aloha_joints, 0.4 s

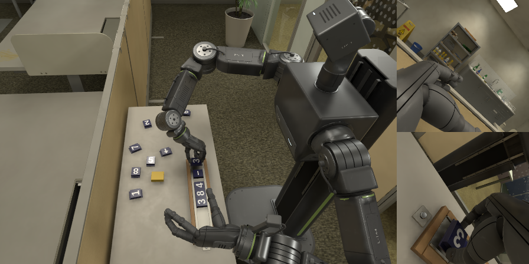R joints 91 22 -110 86 135 -77 -135, 419 -20 41, 0 33 -94, -100 1 0, 20, tips 12 16 104, 12 61 106, 6 37 56, -8 34 50, -18 34 45. L joints -11 60 33 126 88 -30 78, 478 311 339, 45 -89 3, -89 -45 -5, 81, tips 13 10 103, 18 -89 104, 3 -89 105, -11 -90 102, -24 -88 86. Torso joints 632. Base. Camera 510 568 829, -11 -68 -73, -99 11 4
[-0.194, 1.039, 0.577, 2.204, 1.537, -0.521, 1.353, 1.00, 0.013, 0.010, 0.103, 0.018, -0.089, 0.104, 0.003, -0.089, 0.105, -0.011, -0.090, 0.102, -0.024, -0.088, 0.086, 1.587, 0.389, -1.914, 1.505, 2.351, -1.346, -2.350, 0.25, 0.012, 0.016, 0.104, 0.012, 0.061, 0.106, 0.006, 0.037, 0.056, -0.008, 0.034, 0.050, -0.018, 0.034, 0.045, 0.632, 0.000, 0.000, 0.000]

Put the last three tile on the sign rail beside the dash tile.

[-0.194, 1.039, 0.577, 2.204, 1.537, -0.521, 1.352, 1.00, 0.013, 0.010, 0.103, 0.018, -0.089, 0.104, 0.003, -0.089, 0.105, -0.011, -0.090, 0.102, -0.024, -0.088, 0.086, 1.570, 0.395, -1.913, 1.515, 2.340, -1.330, -2.366, 0.06, 0.013, 0.023, 0.103, 0.013, 0.054, 0.104, 0.006, 0.037, 0.056, -0.009, 0.034, 0.051, -0.018, 0.034, 0.045, 0.632, 0.000, 0.000, 0.000]
